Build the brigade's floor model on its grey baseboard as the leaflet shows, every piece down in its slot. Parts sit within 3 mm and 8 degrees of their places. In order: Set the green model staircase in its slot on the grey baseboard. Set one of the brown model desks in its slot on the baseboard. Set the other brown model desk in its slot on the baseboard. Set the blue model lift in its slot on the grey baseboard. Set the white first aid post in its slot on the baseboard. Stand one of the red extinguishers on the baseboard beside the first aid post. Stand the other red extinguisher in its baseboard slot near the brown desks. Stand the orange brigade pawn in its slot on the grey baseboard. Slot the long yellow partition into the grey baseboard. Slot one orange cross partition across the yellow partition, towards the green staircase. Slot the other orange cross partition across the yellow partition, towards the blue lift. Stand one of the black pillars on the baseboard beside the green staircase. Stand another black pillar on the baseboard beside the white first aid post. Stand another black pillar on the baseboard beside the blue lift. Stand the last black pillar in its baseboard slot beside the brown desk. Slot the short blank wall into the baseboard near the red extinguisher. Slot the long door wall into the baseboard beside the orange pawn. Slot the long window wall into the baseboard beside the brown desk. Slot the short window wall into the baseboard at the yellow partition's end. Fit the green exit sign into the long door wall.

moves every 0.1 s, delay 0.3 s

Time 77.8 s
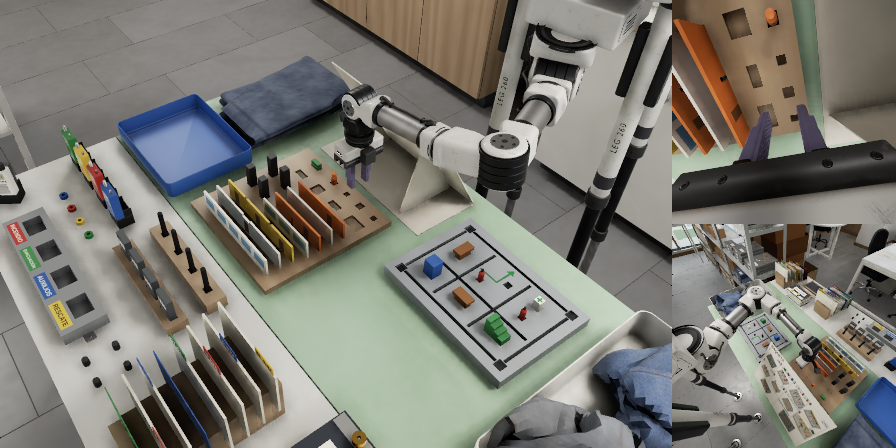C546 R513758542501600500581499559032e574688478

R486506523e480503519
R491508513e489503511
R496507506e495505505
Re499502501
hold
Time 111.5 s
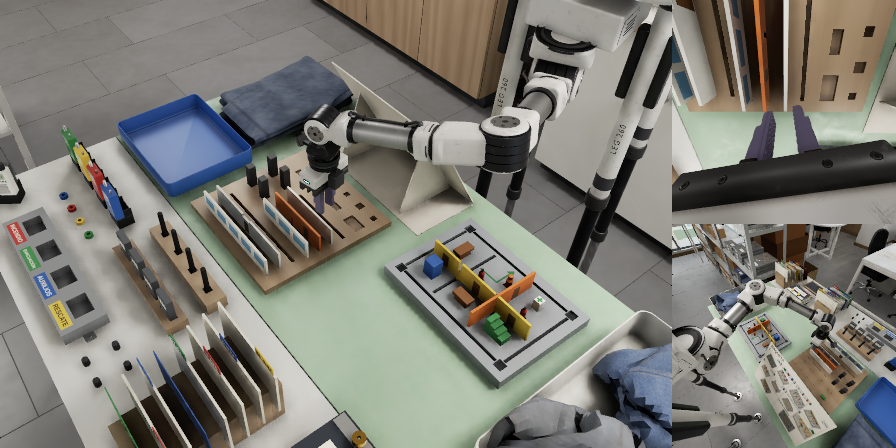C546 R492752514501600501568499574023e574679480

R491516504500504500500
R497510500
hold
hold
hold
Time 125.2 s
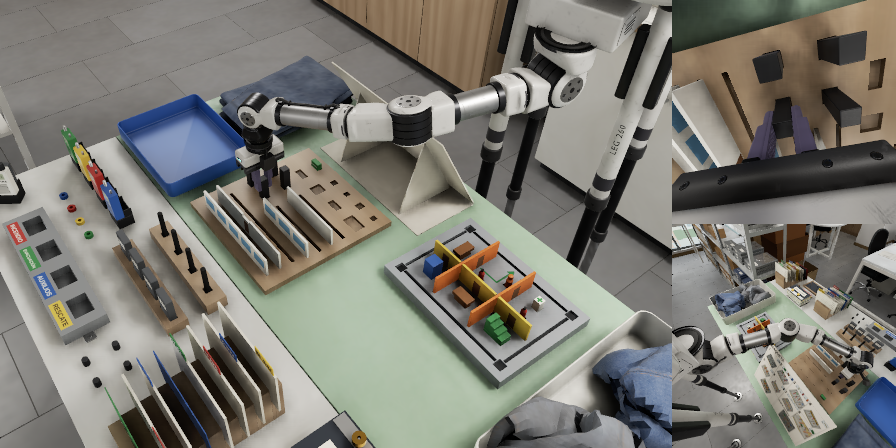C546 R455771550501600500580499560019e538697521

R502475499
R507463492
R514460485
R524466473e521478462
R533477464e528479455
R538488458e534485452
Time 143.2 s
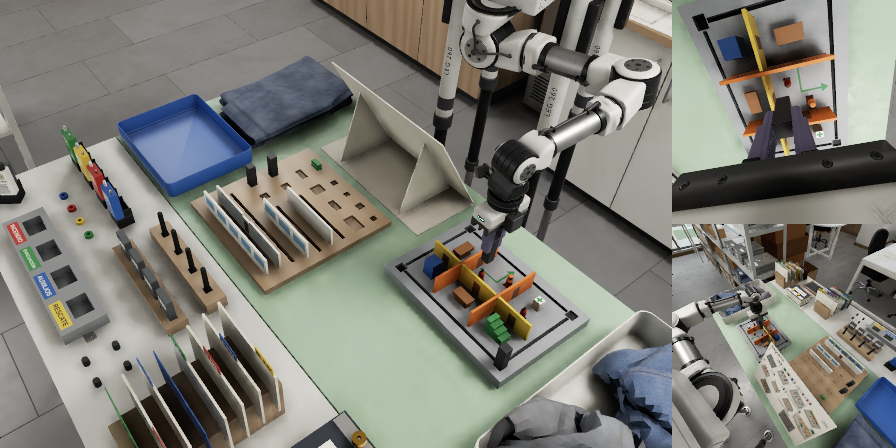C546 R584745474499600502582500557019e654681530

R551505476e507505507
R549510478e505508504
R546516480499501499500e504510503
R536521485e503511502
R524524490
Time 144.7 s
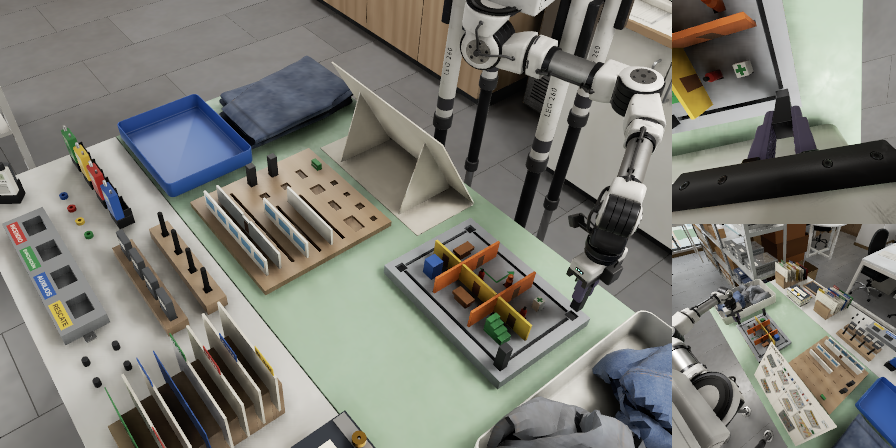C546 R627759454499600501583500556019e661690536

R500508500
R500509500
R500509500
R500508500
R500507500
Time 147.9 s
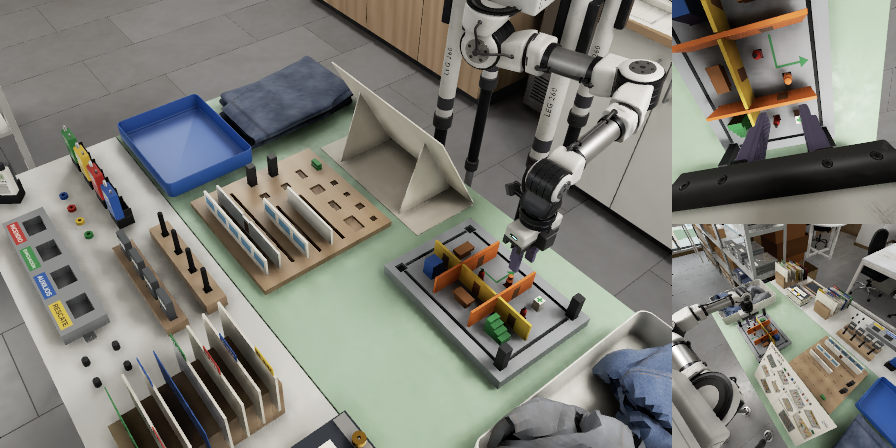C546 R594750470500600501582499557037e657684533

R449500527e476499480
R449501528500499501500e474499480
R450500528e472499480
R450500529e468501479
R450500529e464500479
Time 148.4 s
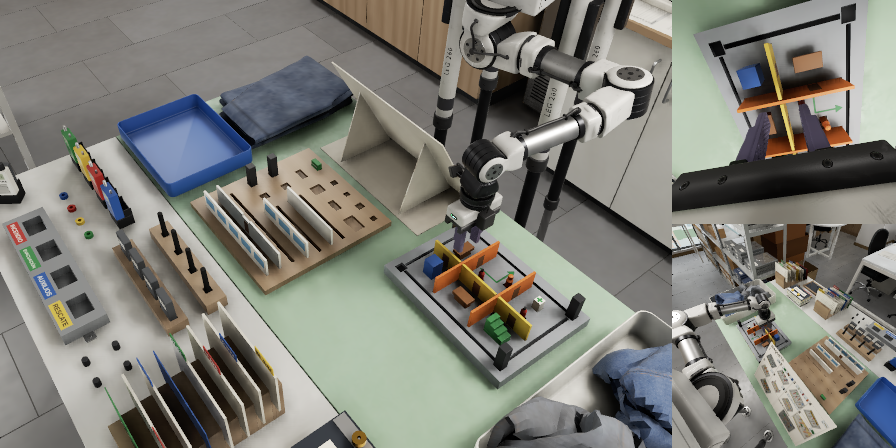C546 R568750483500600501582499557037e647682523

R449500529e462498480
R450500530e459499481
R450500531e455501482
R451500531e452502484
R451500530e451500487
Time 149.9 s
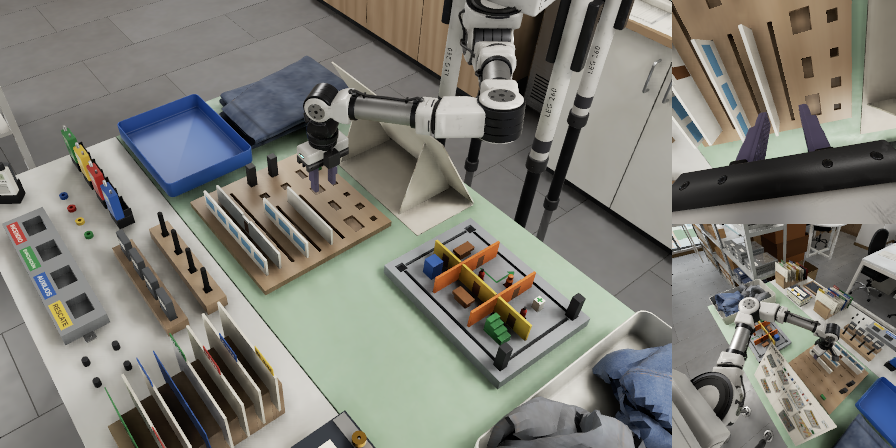C546 R491750530500600501581499558037e577682505

R454501534e451502522
R454503534
R455506533
R459511531
R467517525e468511524
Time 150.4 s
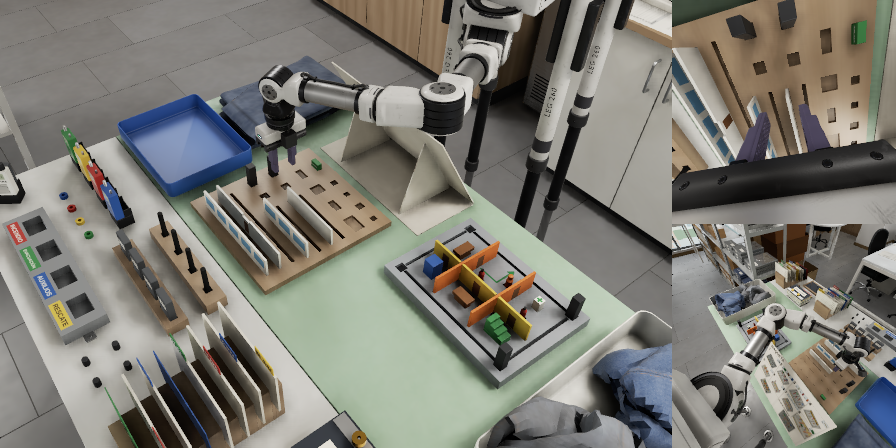C546 R467750547500600501581499559037e550683514

R476520518e477509519
R487520510
R494517504
R498509500
hold
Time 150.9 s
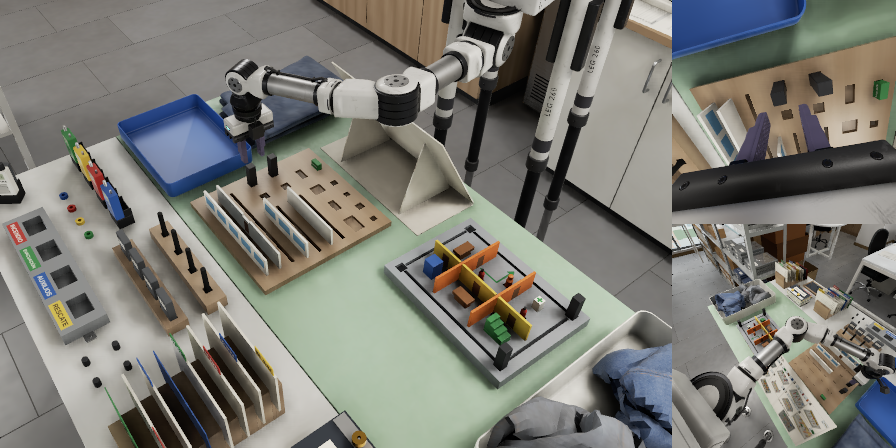C546 R448756561500600501581499559037e530688527

hold
hold
R500512499500499500500
R500522499
R500525499
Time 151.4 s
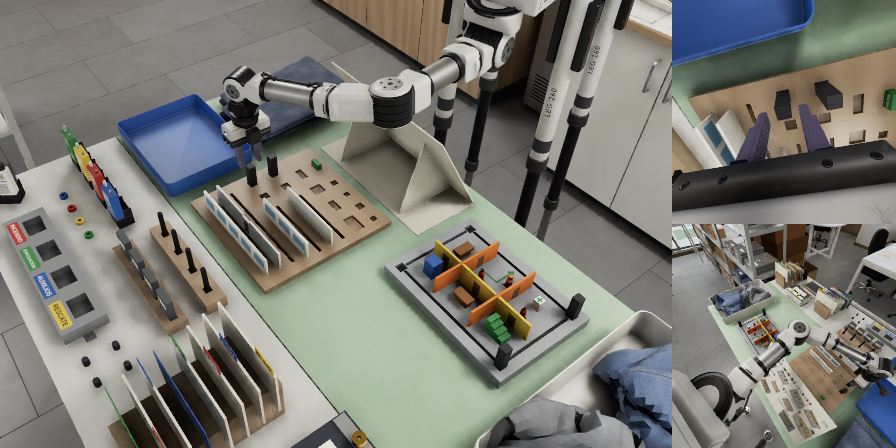C546 R446761562500600501581499559037e529691528

R499519500e498507502
R500511500
hold
hold
R500500500500500500463
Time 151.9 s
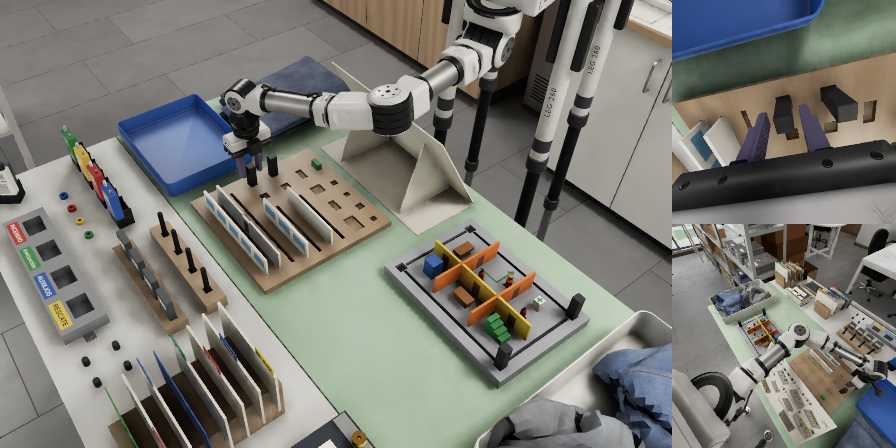C546 R446770562500600501580499559037e528696528

hold
hold
hold
hold
hold
hold
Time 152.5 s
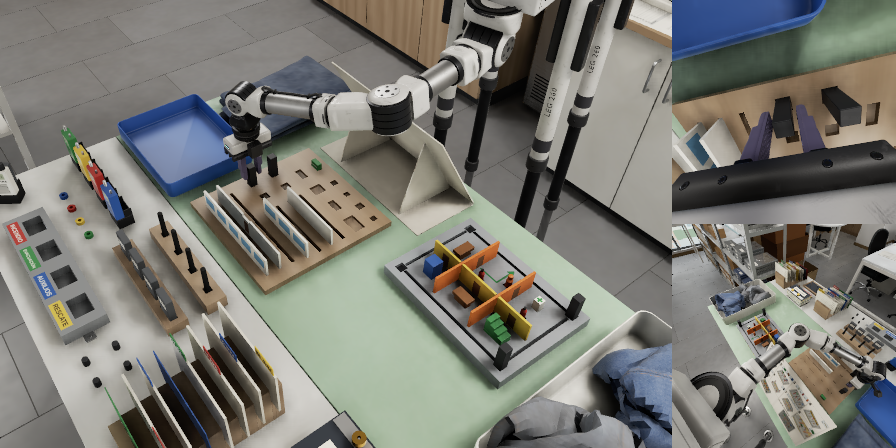C546 R446771562500600501580499559023e528696528

hold
R500489500
R501476500
R507464495
R515461488e515476487
R527466477
R537476469
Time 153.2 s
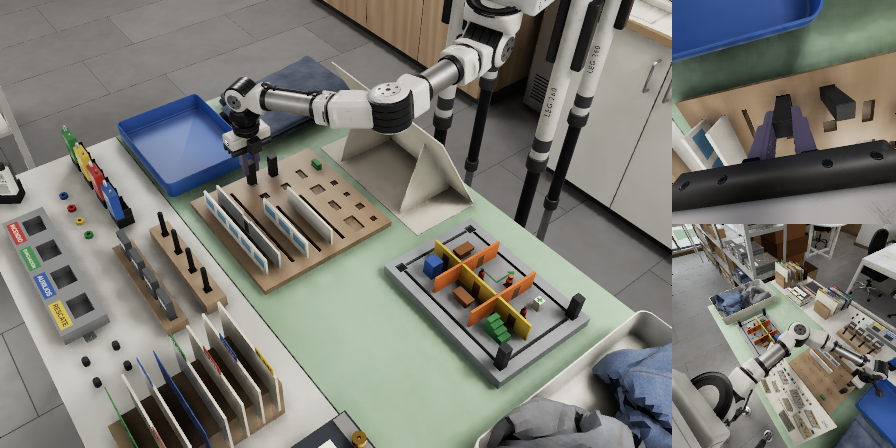C546 R446766562500600501581500559019e529694528

R543487465e543492471
R544494464500501499500e547493473
R544498463e548495476
R545500463e549497479
R545500463e551497482
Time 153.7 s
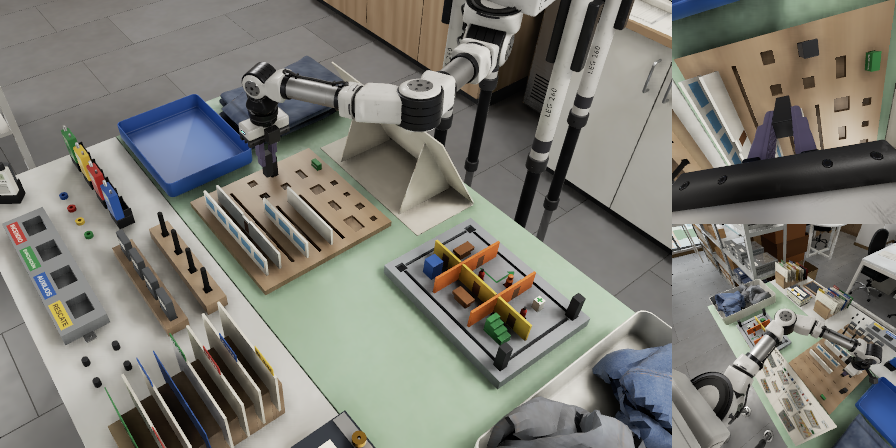C546 R461751550499600501580500559019e544685516

R545500463e552498485
R544500463500501500500e550497489
R544501463e550498492
R545501463e550500495
R545500463e549500498
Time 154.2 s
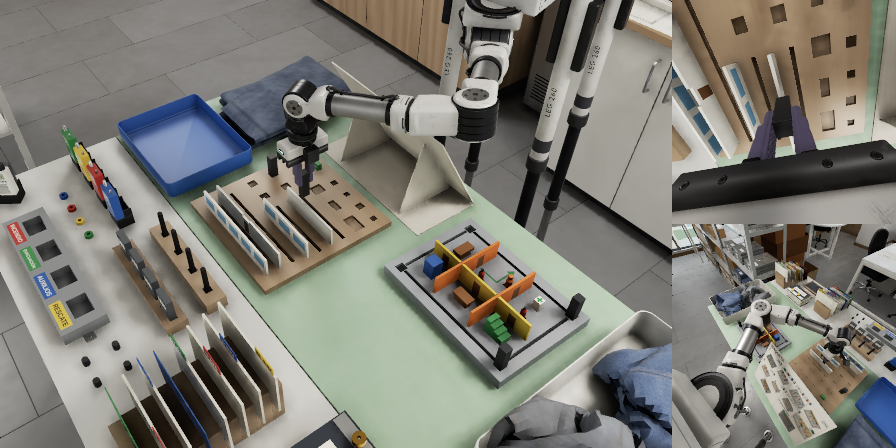C546 R484751531500600501581500559019e570683506

R545500463e548499501
R545500463e547501503
R545500463500501500500e546499506
R544501463e543500508
R544504464e538503509
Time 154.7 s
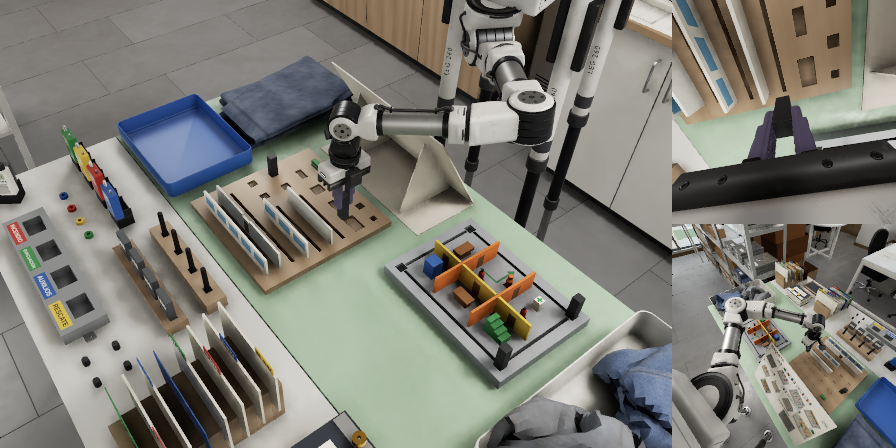C546 R507751512499600501582500558019e597683504

R541506466e534505509
R535512472e527506508
R526517479e519508506
R515518487e510509503
R507517494e504507501
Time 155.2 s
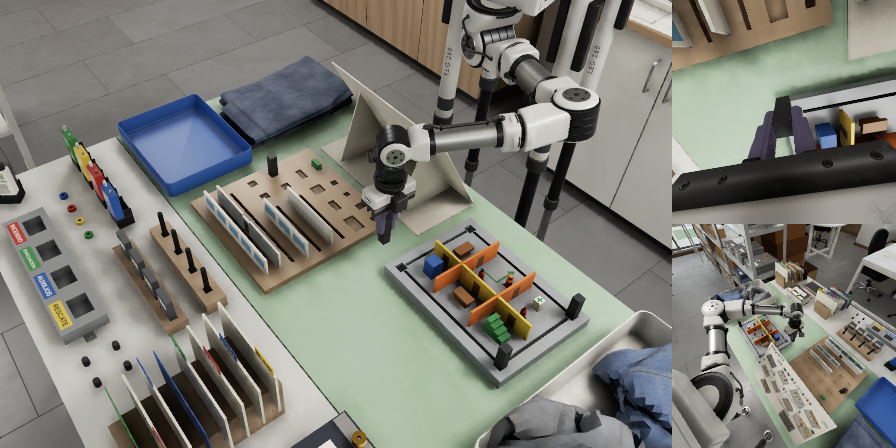C546 R530752494499600501582500557019e619684508

R502510499e501504500
hold
hold
hold
R501508499500501499500
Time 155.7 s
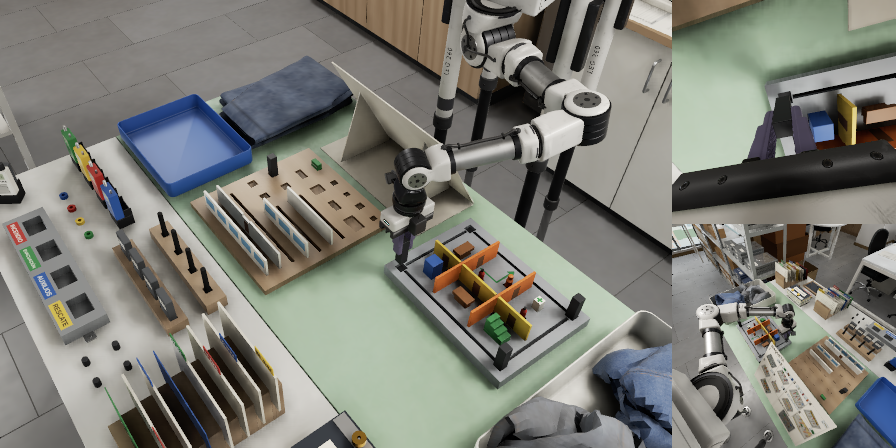C546 R537760488499600501582500557019e624687510

R502514499
R502515499
R501509500
R500506500
R500506500
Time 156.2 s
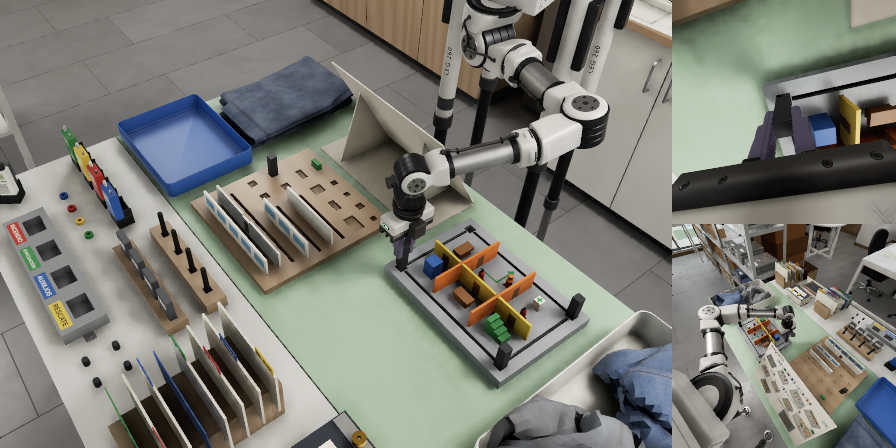C546 R538764488500600501583500556019e624689509

R500506500
R500504500
R500502500
hold
hold
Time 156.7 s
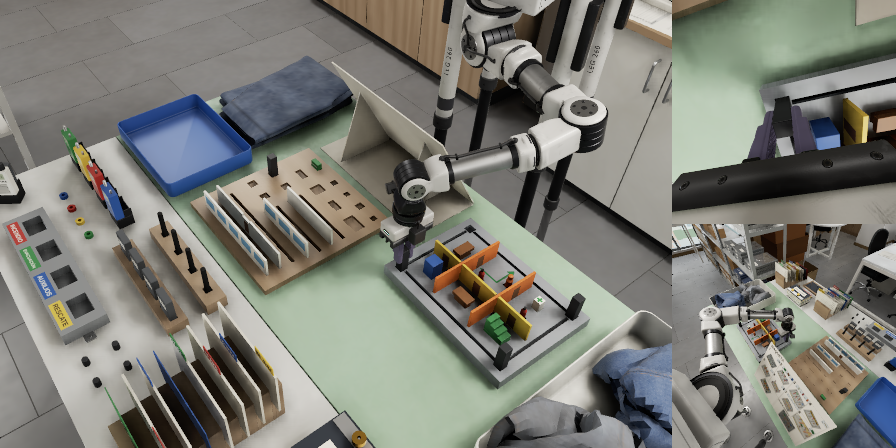C546 R538767488500600501583500556019e624691509

R500501500501500500511
hold
hold
hold
hold
hold
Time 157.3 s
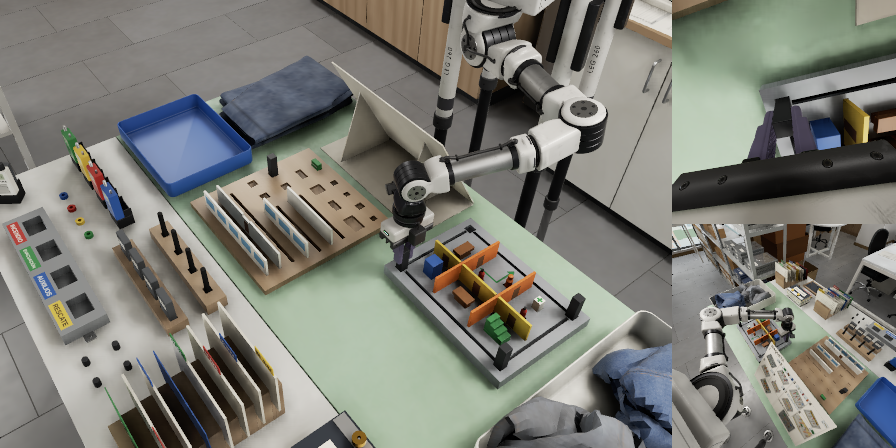C546 R538767488500600502583499556023e624692509

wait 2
R500488500
R499476501e502486501
R497463503e500478501
R492458509e495476500
R480467522e487482497
R468481534500500500500e476490493
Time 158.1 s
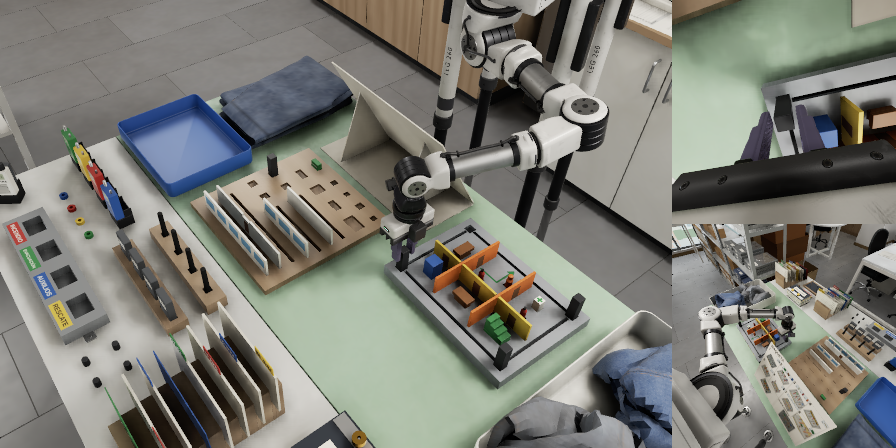C546 R538763488500600502583499556030e624689509

R461493541e469494491
R460498543500499500507e465496491
R460500543e461500491
R460500543e457499493
R460500543
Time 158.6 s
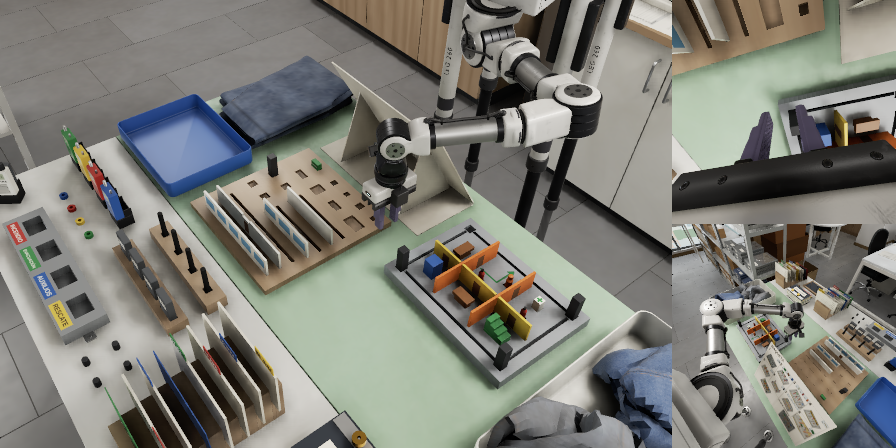C546 R526749500500600501582499557030e616681507

R460500543
R460500543500499500500e452500499
R461500543e451498502
R461500542e450499505
R461500542e450501508
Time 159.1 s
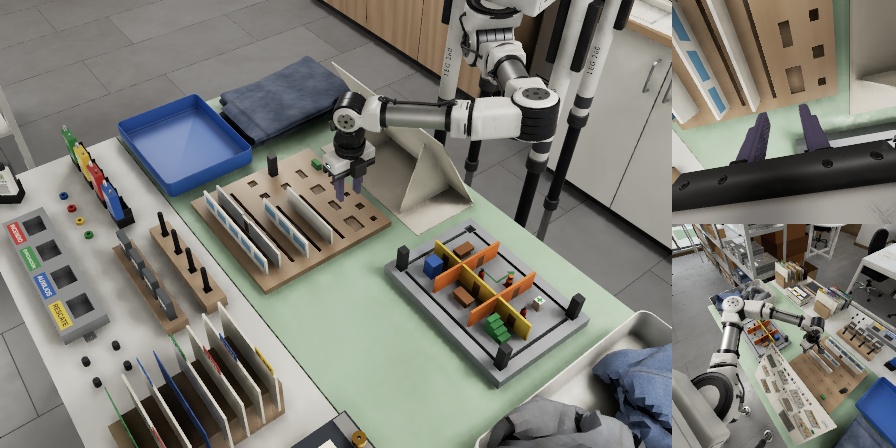C546 R506749522500600501582499557037e593681504

R460500543e450501511
R460500543500499501500e449501515
R460500543e450502518
R461502542e451504521
R463506541e452506524
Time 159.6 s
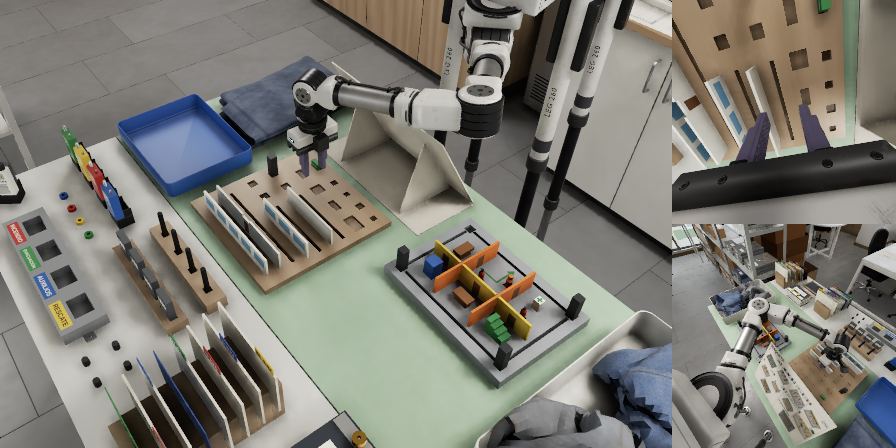C546 R485749544501600501581499558037e567681507

R465511538e457509524
R471517531e466511521
R479521523e473512518
R488521513500499500500e486510510
R494517506
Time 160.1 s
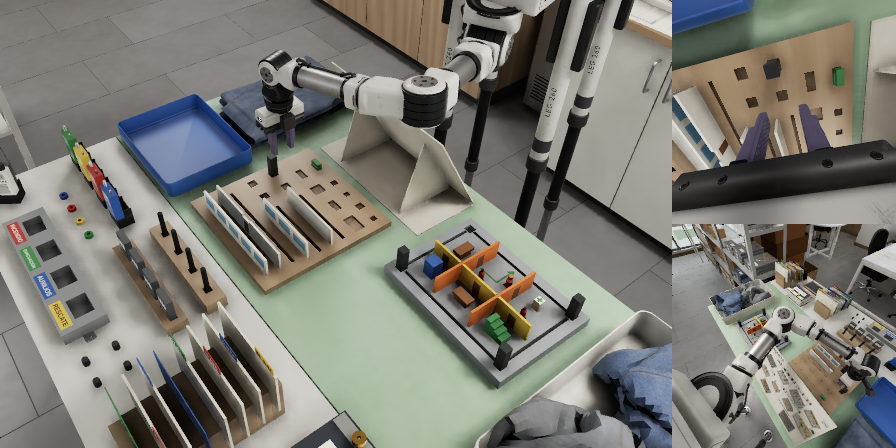C546 R466752565500600501581499559037e542683518

R498510501
hold
hold
hold
R500512499
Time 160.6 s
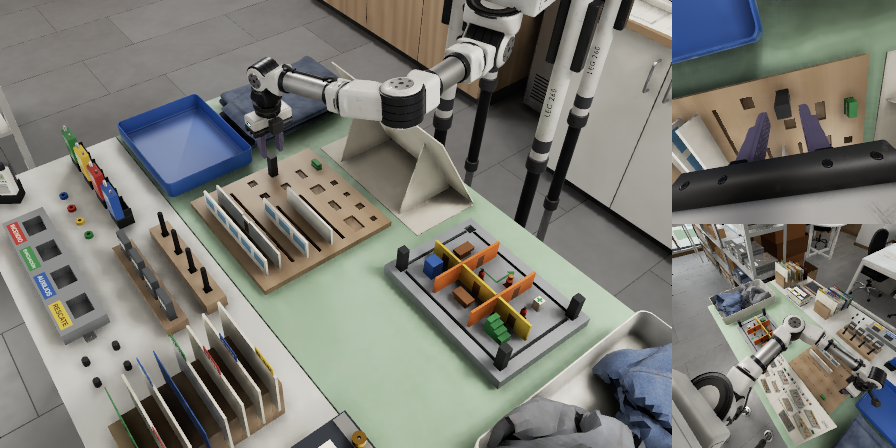C546 R459761572501600501580499559037e534688524

R500522499
R500525500
R499520500
R500512500
hold
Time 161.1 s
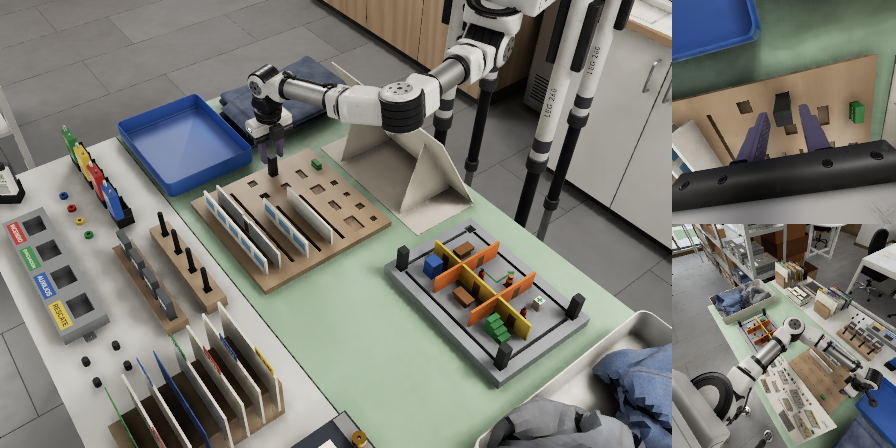C546 R459766572501600501580499559037e534691524

hold
R500499500499501500463
hold
R500500500500500500500
hold
hold
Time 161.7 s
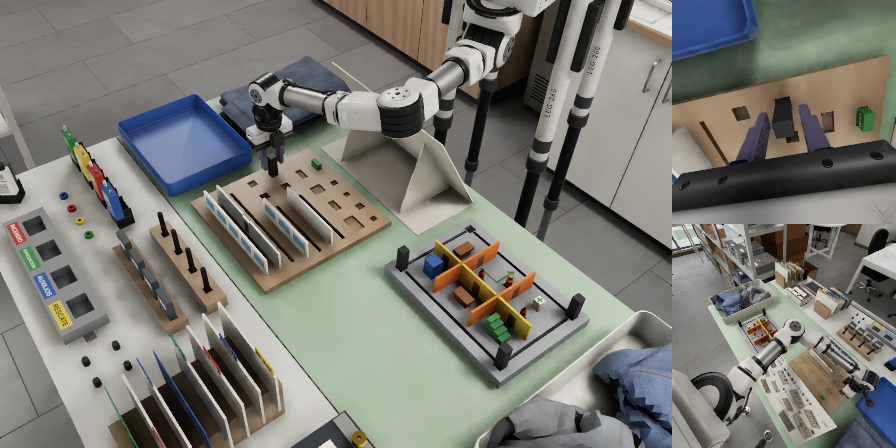C546 R459771572500600500581499559037e533694524

hold
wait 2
R500489500e501491499
R501477499e503485498
R505464493e510478493
R512460487e516479489
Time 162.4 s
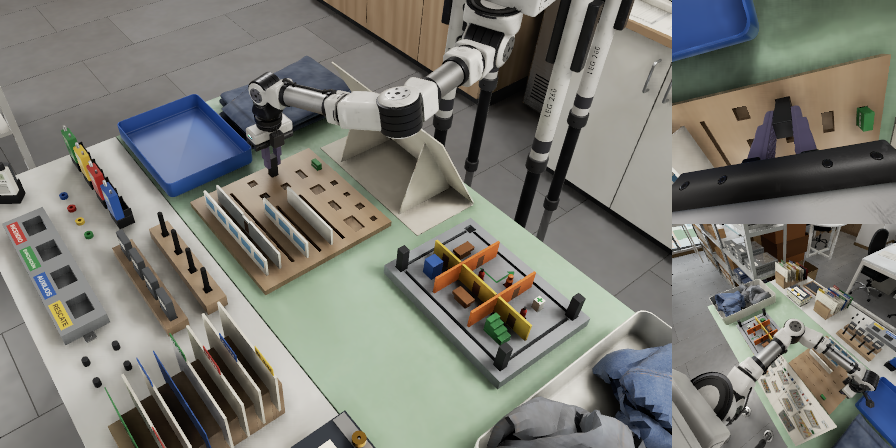C546 R459770572500600501581499559019e533694524

R519459476e526478483
R525465468e533481480
R530473462e540485478
R532480459500501500500e543488479
R534486457e546492480
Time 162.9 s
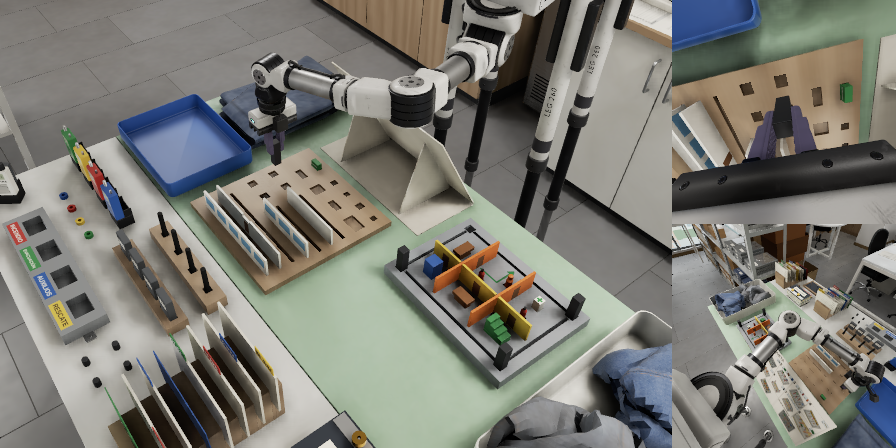C546 R464754566500600500581500559019e540684520

R534490457e546494483
R535493456e547498485
R535496456e546499488
R535497456e545499491
R535499456e544498494
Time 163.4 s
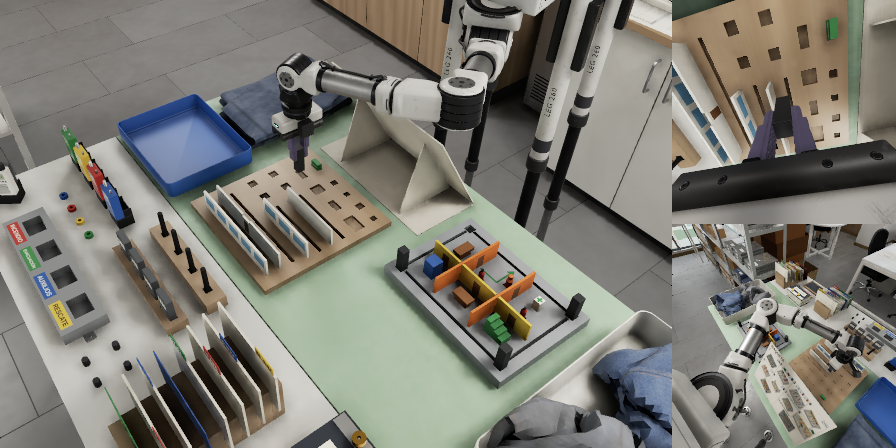C546 R480743545499600500581500558019e563678509

R536500456e544500496
R538500457e545502498
R539500459e545503500
R540500461500501499500e543503502
R542500463e544500505
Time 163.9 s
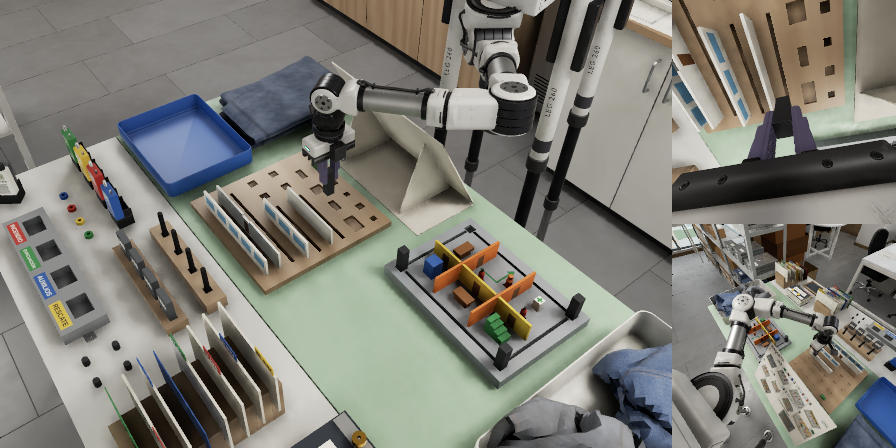C546 R499742523500600501581500558019e587678504

R544501465e544502507
R547500469500500500500e545501510
R549500473e546500513
R552500479e546500516
R554500485e546501519
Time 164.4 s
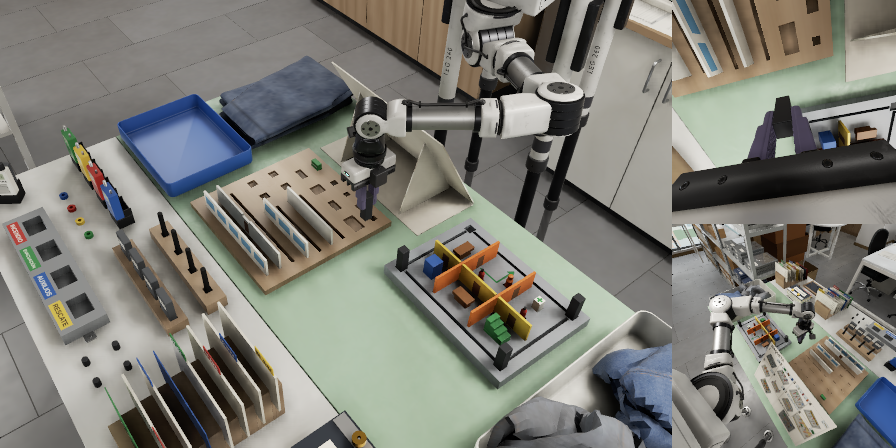C546 R520742503500600501582500558019e610679506

R555500494e548502523
R555501504e547501527
R553502514e547500531
R551504522e546500535
R546507529501501499500e543503536
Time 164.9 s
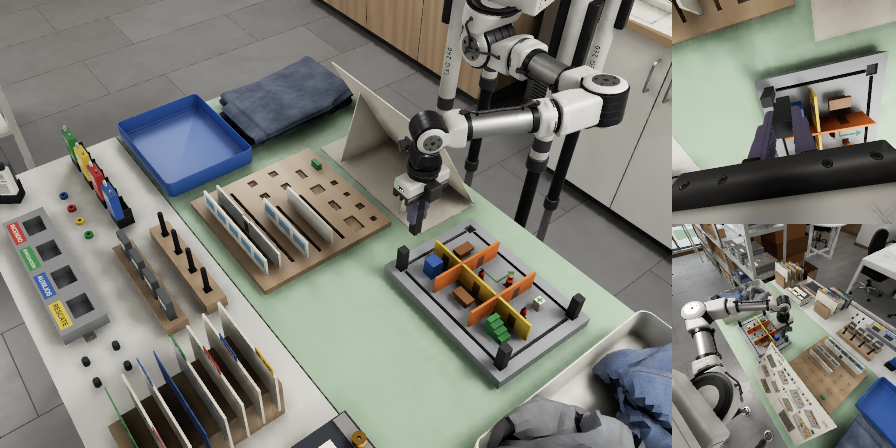C546 R547742494499600501582500558019e634680515

R542511534e539506537
R536517536e534508536
R530523535e529508534
R521527527
R513528517
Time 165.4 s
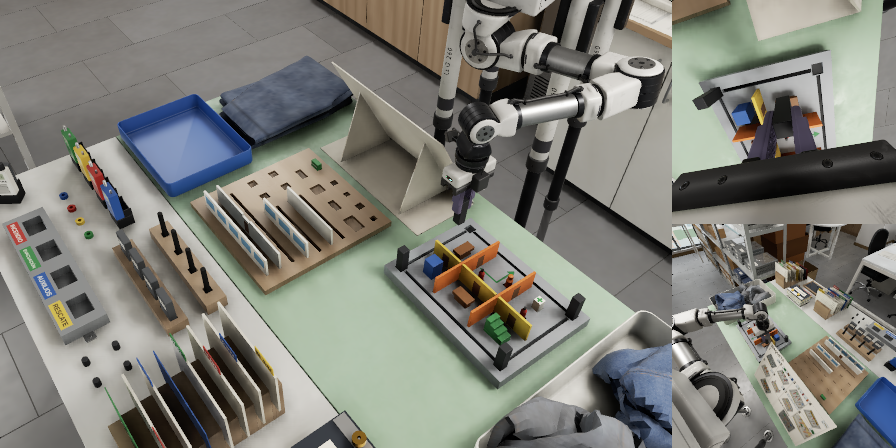C546 R572745506500600501582500557019e657681533

R506524508
R502518503
R501509501
hold
R500500500
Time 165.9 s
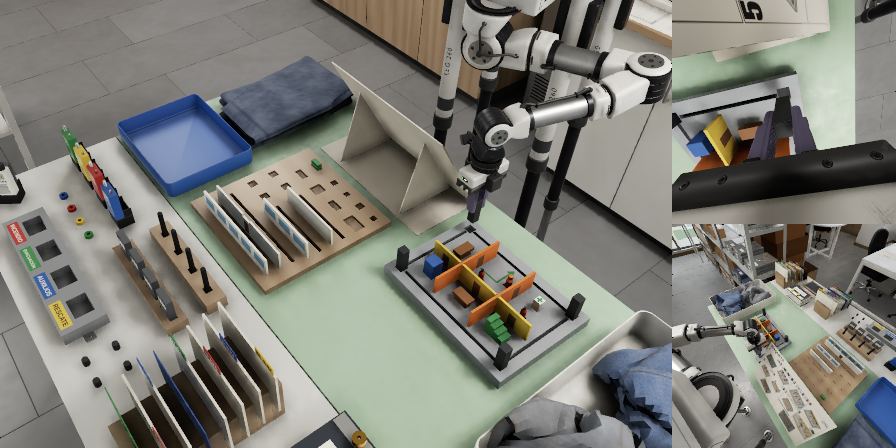C546 R582758518500600501582499557019e667687545

hold
R500501500
R499508501
R499514501499500500500
R499513501
R500509500
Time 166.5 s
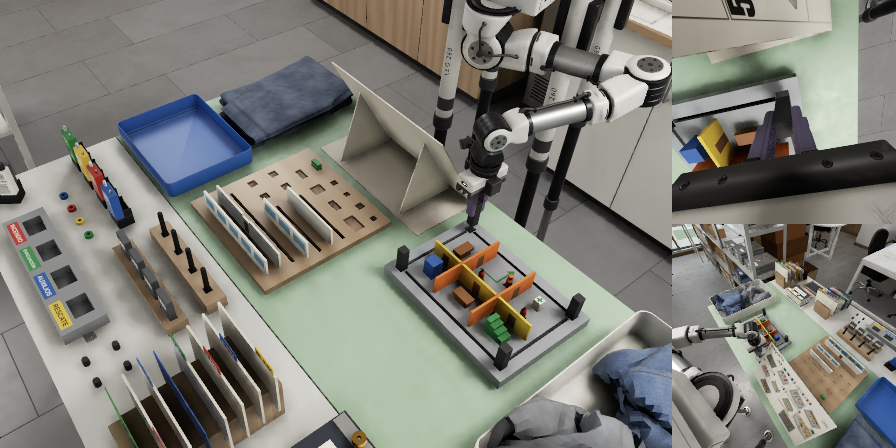C546 R582760518500600501582499557019e667689545

R499507500
R500506500
R500505500
R500504500
hold
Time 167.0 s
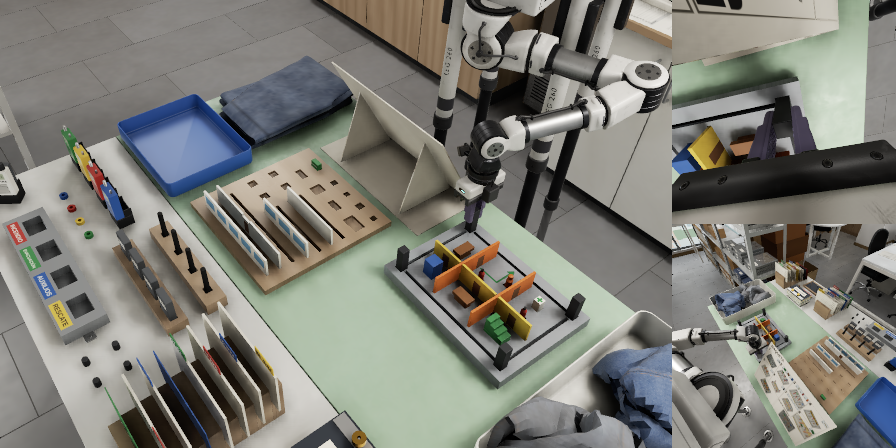C546 R581766519500600500582500557019e666692544

hold
R500502500500500500511
hold
hold
hold
hold
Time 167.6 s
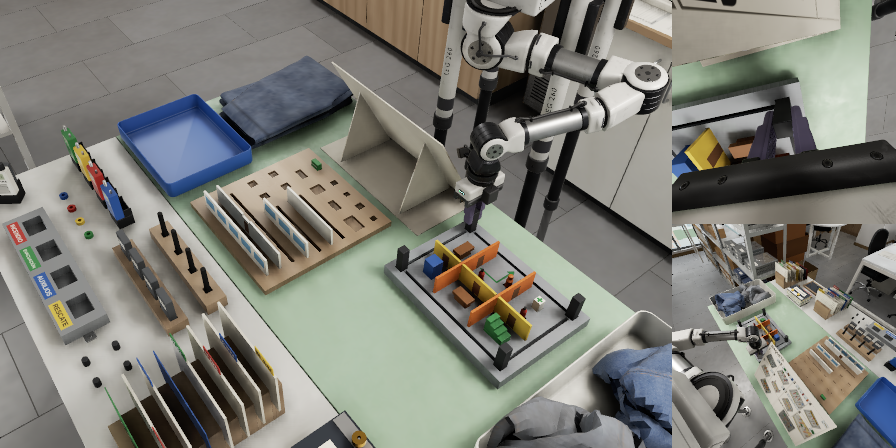C546 R581767519500600500582500557019e666693544

hold
R500489500
R500477500
R500463500e502478504
R498456497e501476502
R493460483e494480492
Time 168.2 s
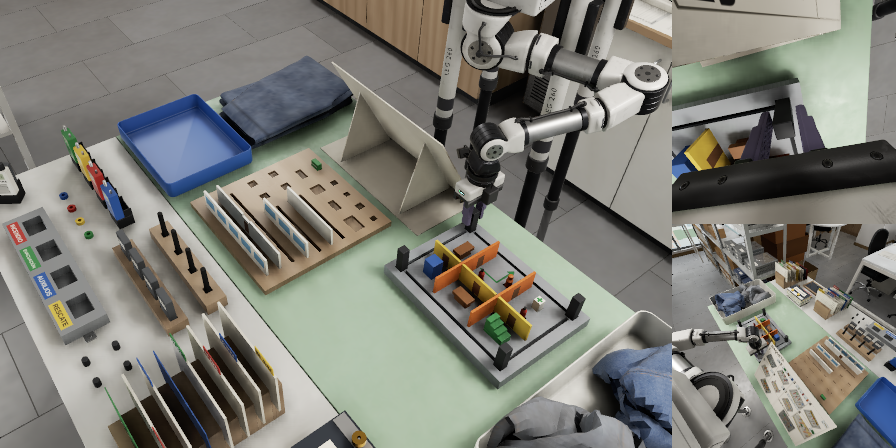C546 R581766519500600500582500557030e666692544

R486471467e484486479
R477486457e476494468
R469494456500500500493e468498462
R461499462e462499460
R454500471e458500461
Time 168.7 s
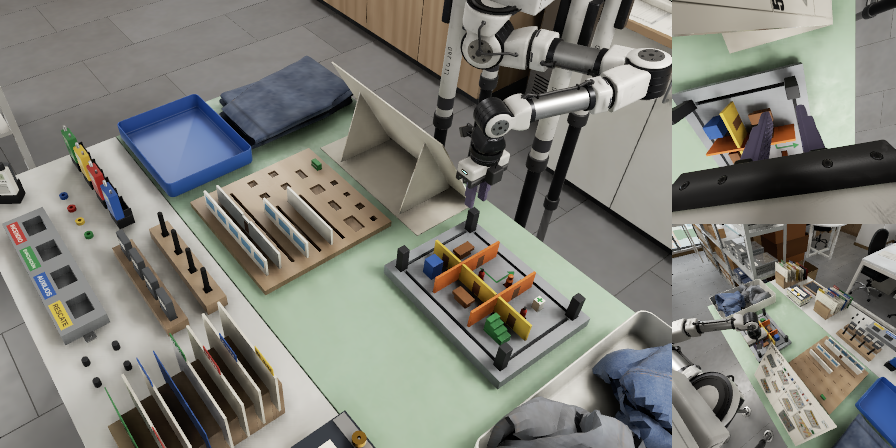C546 R579748512500600500582500557030e664682541

R448501483499499500500e454500463
R444501494e454501467
R444500504e453501471
R445500511500500501500e455501476
R446500516e454501479
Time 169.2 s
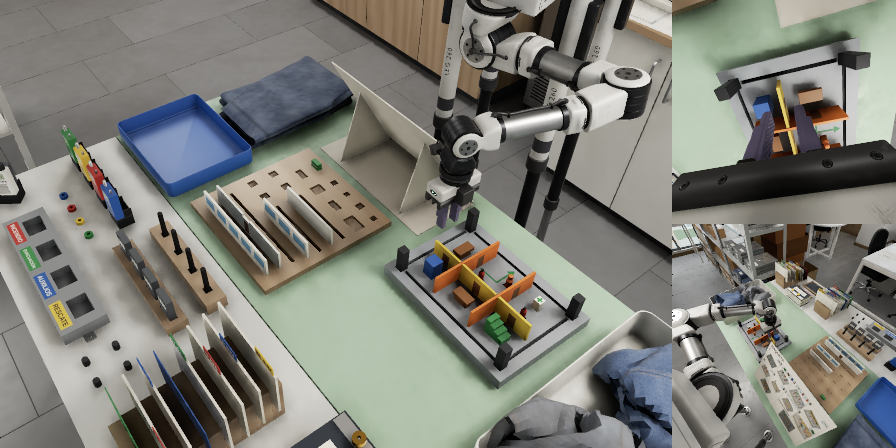C546 R558746495500600501582499557023e644682521

R447500520e453500482
R448500523500499500500e453498485
R450500526e453498488
R451500528e452501490
R452501528e451502493
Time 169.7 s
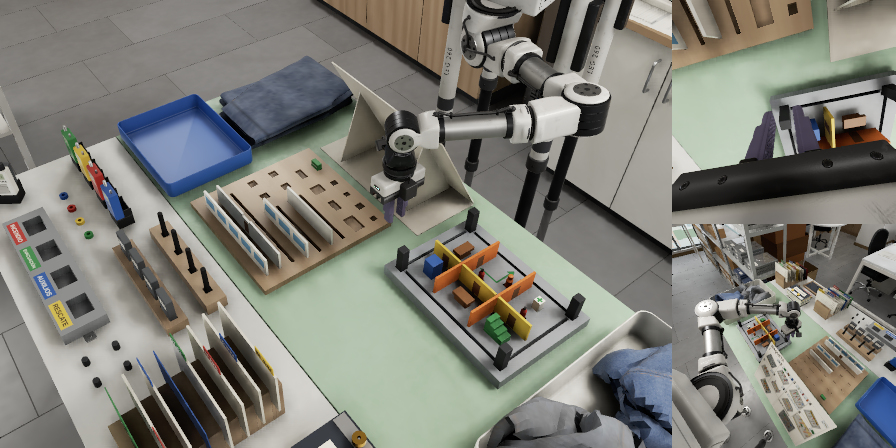C546 R530746500500600500582500558023e619682508

R452504529e450503496
R453507529500499501500e451504499
R455512528e453507501
R460518525e457509503
R469523519
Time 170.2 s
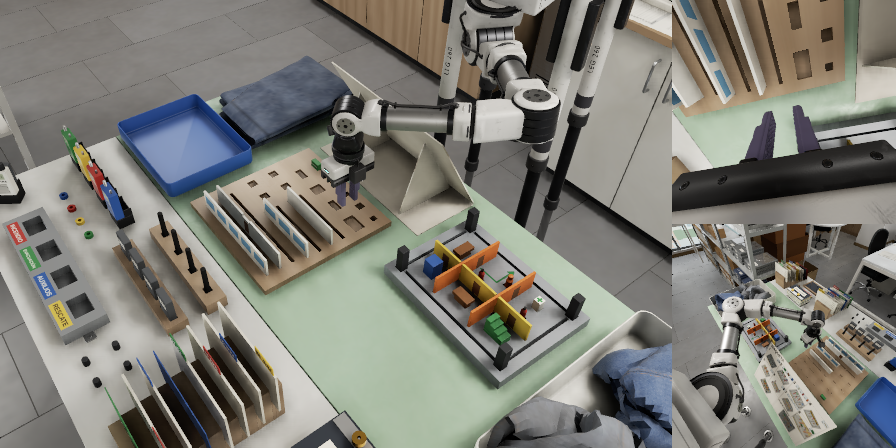C546 R505747514501600500581499558023e593682504

R479525513
R489522507
R495517503
R498510501
hold
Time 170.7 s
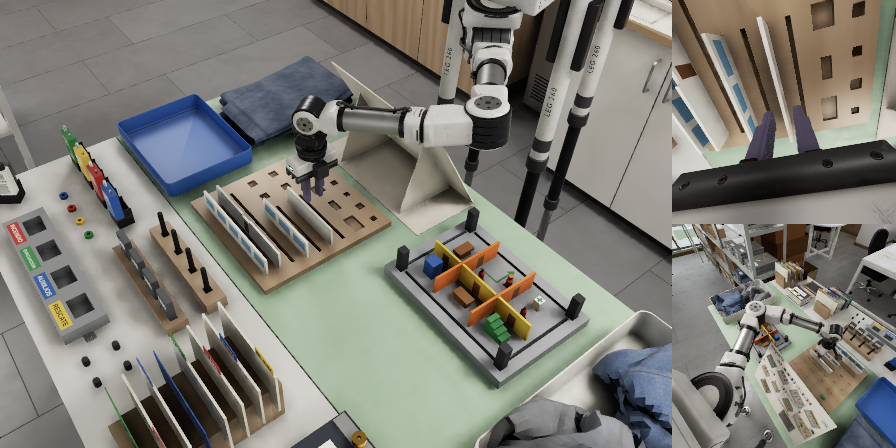C546 R486757525500600501581499559023e573687505

hold
hold
Re498489501
Re497478502
Re495468504
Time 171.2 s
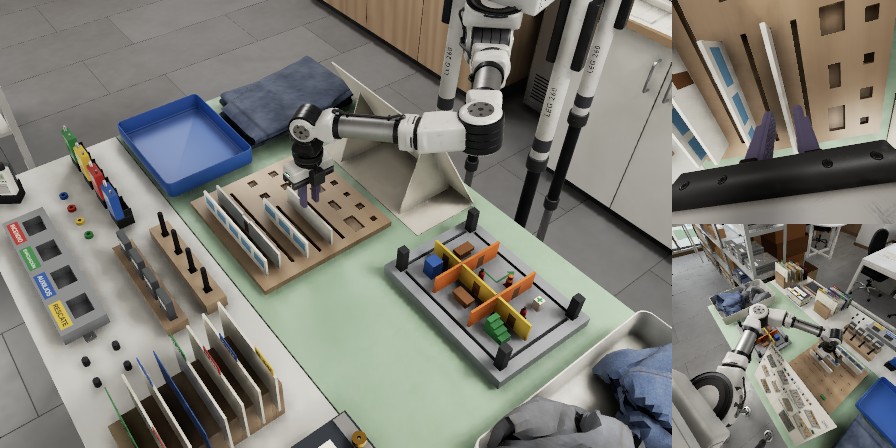C546 R485761526500600501581500559023e572690505

Re493466506
Re491466508
Re491468509
R499499499
hold
